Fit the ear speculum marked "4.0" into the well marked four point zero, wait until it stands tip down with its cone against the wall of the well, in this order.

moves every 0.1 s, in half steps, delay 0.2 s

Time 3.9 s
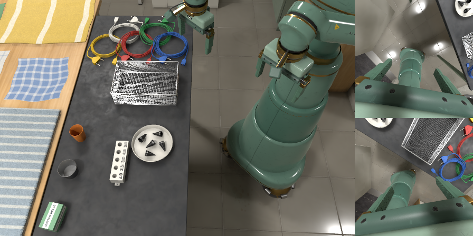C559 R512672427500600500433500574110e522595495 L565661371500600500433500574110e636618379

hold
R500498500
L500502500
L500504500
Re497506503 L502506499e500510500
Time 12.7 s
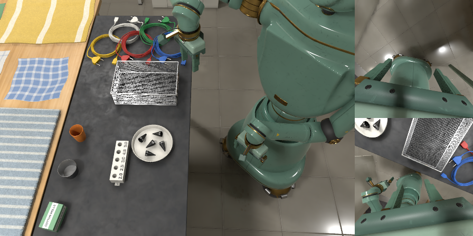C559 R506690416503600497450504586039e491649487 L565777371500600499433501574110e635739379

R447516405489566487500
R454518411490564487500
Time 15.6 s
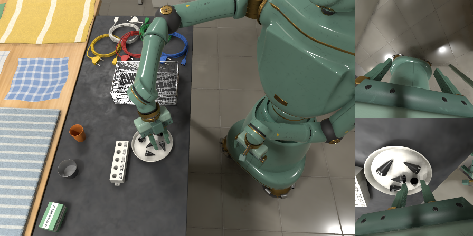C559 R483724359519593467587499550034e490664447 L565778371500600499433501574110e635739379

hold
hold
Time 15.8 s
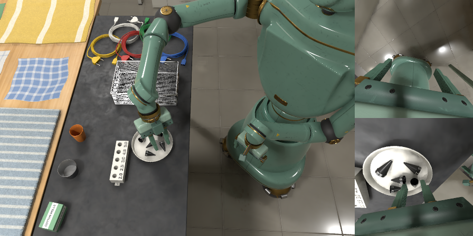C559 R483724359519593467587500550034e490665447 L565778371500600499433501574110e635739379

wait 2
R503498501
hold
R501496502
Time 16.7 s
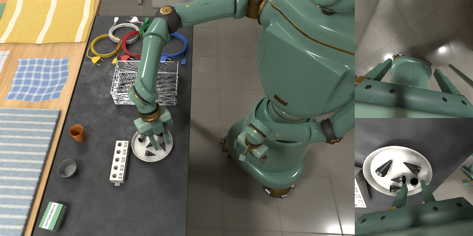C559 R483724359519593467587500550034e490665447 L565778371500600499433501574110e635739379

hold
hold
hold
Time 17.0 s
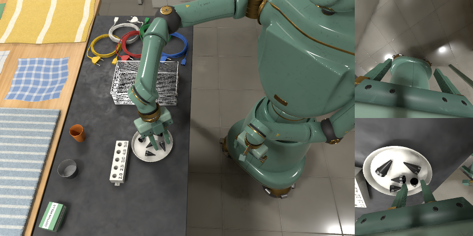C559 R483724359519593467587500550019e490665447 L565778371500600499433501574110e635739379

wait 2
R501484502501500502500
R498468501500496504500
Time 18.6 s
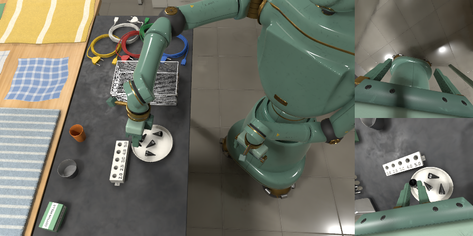C559 R461709354481596481506521598019e493657436 L565778371500600499433501574110e635739379

R437512486520460529500
R451514489514470520500
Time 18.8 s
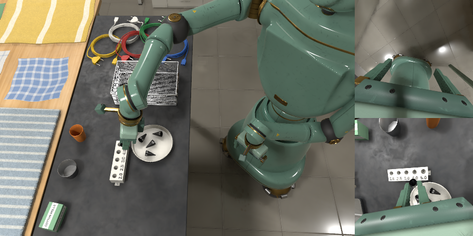C559 R451710352471594485480509598019e498659426 L565778371500600499433501574110e635739379

R470512495507484512500
R486510497
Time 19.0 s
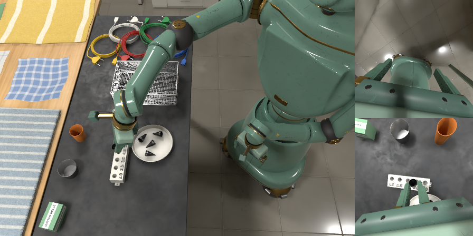C559 R445712351466593487468502595019e501661421 L565778371500600499433501574110e635739379

R493506498
R497504499
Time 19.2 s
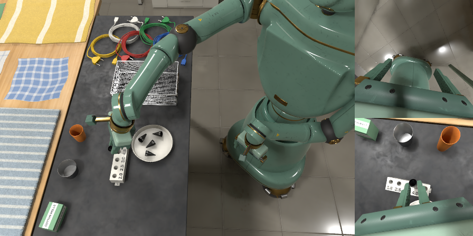C559 R444713351464592487466500594019e502662420 L565778371500600499433501574110e635739379

hold
hold
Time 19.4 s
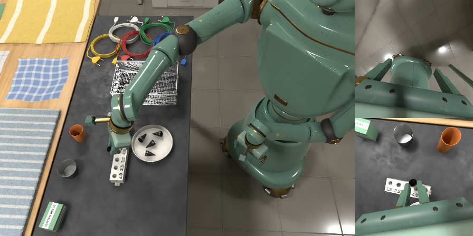C559 R443713351463592487466500594019e502662419 L565778371500600499433501574110e635739379

hold
R505506502502500499500
R508512503
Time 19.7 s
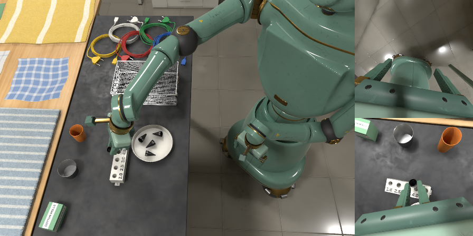C559 R443714351463592487466500594019e503662419 L565778371500600499433501574110e635739379

R509514505503498501500
R509514505503498501500
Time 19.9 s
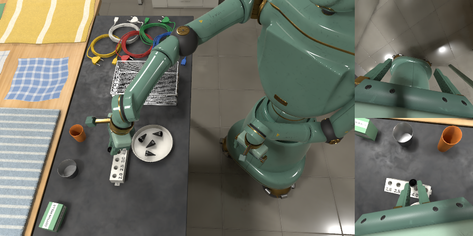C559 R444715351464592487466499594019e502662419 L565778371500600499433501574110e635739379

R509512505503498501500
R510510505
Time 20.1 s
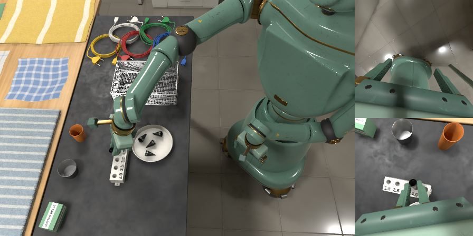C559 R445716351463592488465498594019e501663421 L565778371500600499433501574110e635739379

R513506506
R516506507
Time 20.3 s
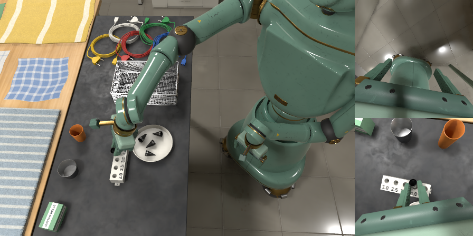C559 R445717352463592488465498594019e501664421 L565778371500600499433501574110e635739379

R515508505
R510508503
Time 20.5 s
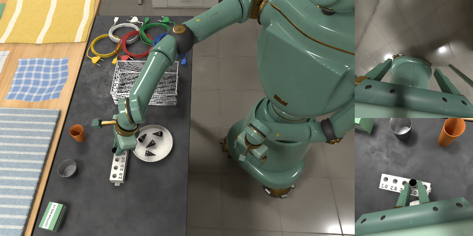C559 R446718352463592488465498594019e500664423 L565778371500600499433501574110e635739379

R505506502
R503504501
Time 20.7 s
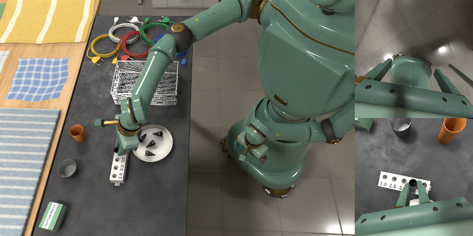C559 R448719353463592488465498593019e499664425 L565778371500600499433501574110e635739379

hold
hold
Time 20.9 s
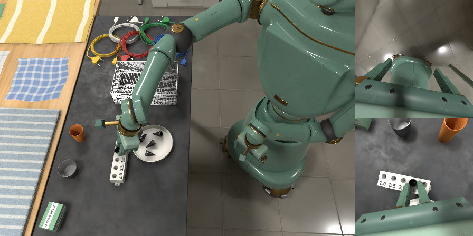C559 R448720353463592488465498594019e499665425 L565778371500600499433501574110e635739379

R500498500500500500519
R500494500
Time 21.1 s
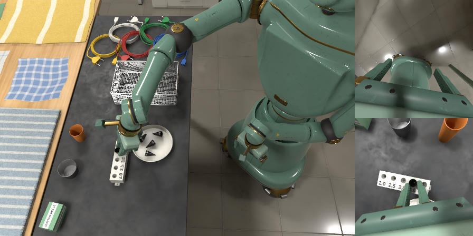C559 R448720353463592488465498594019e499665425 L565778371500600499433501574110e635739379

R504484500
R508468503e493476509
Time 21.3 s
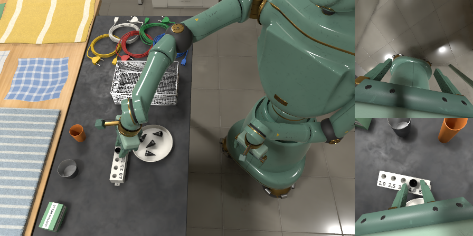C559 R448720353463592488465498593038e499665425 L565778371500600499433501574110e635739379

R513444506
R516424507
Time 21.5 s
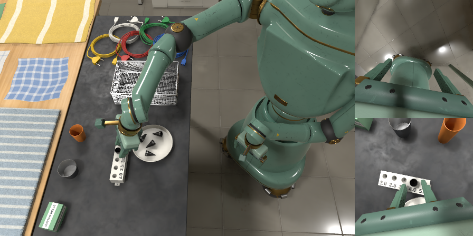C559 R449717353463592488464498593038e498663426 L565778371500600499433501574110e635739379

R517412506
R517416506
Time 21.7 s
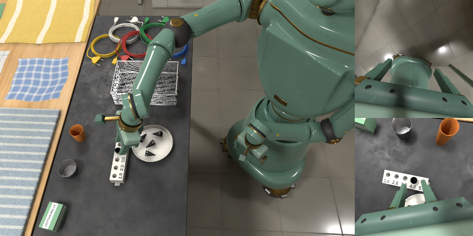C559 R450712353463592488465498593038e498661427 L565778371500600499433501574110e635739379

R513434506
R510456505
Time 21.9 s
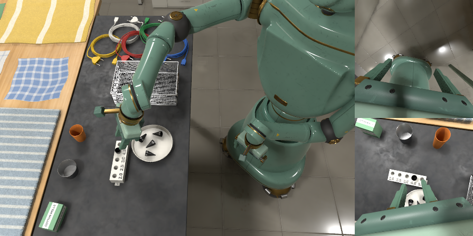C559 R452701354463592488465498593038e497654429 L565778371500600499433501574110e635739379

R505478502
hold
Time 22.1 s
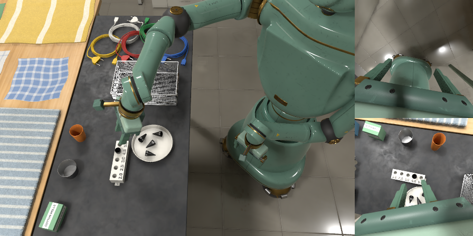C559 R453697354463592488465498594038e497652429 L565778371500600499433501574110e635739379

hold
hold
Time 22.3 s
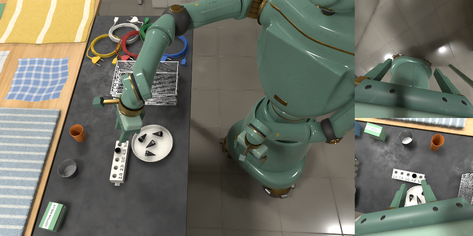C559 R453695354463592488465498594038e497651429 L565778371500600499433501574110e635739379

hold
hold
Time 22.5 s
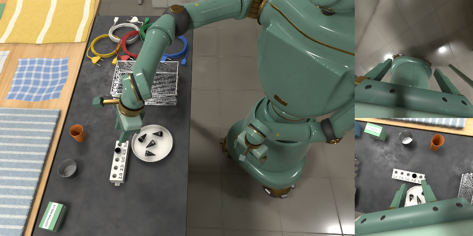C559 R453695354463592488465498594038e497651429 L565778371500600499433501574110e635739379

hold
hold
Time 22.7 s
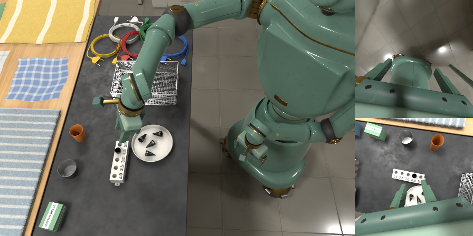C559 R453695354463592488465498594038e497651429 L565778371500600499433501574110e635739379

hold
hold
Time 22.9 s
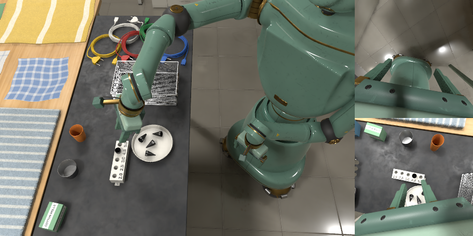C559 R453695354463592488465498594038e497651429 L565778371500600499433501574110e635739379

hold
hold
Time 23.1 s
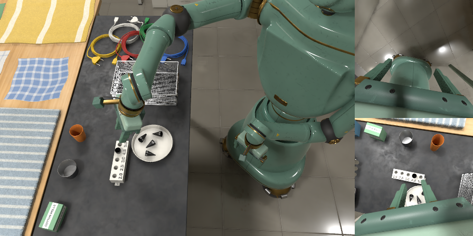C559 R453695354463592488465498594038e497651429 L565778371500600499433501574110e635739379

hold
hold
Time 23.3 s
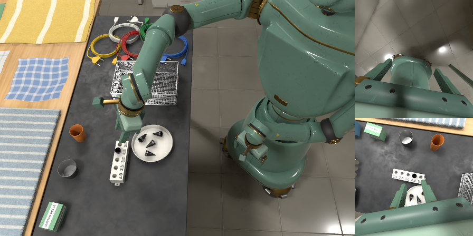C559 R453695354463592488465498594038e497651429 L565778371500600499433501574110e635739379

hold
hold
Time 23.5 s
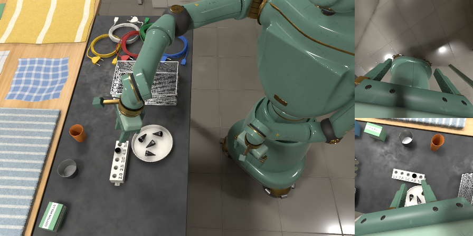C559 R453695354463592488465498594038e497651429 L565778371500600499433501574110e635739379

hold
hold
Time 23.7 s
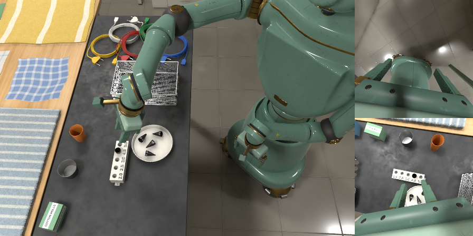C559 R453695354463592488465498594038e497651429 L565778371500600499433501574110e635739379

hold
hold
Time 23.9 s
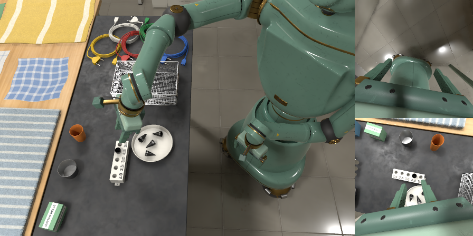C559 R453695354463592488465498594038e497651429 L565778371500600499433501574110e635739379

hold
hold
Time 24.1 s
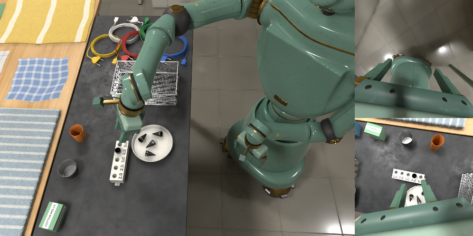C559 R453695354463592488465498594038e497651429 L565778371500600499433501574110e635739379

hold
hold
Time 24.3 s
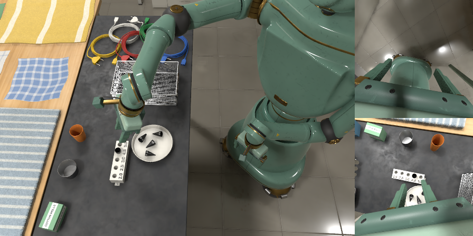C559 R453695354463592488465498594038e497651429 L565778371500600499433501574110e635739379

hold
hold
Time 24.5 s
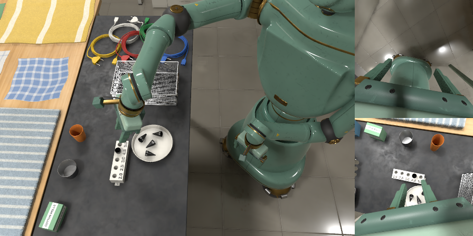C559 R453695354463592488465498594038e497651429 L565778371500600499433501574110e635739379

done
